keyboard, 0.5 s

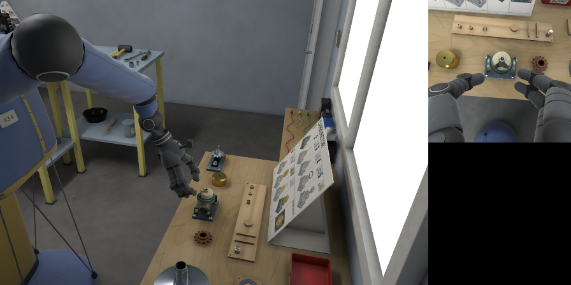R -55 709 950, 50 86 -10, -20 0 -98, 63, tips 0 -42 169, 15 44 173, -15 43 173. Base. Camera 810, 1 50 87, 100 -2 0

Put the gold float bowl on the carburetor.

> d52 r32 w73 k4 q9 l4 z7 middle 0 1 0
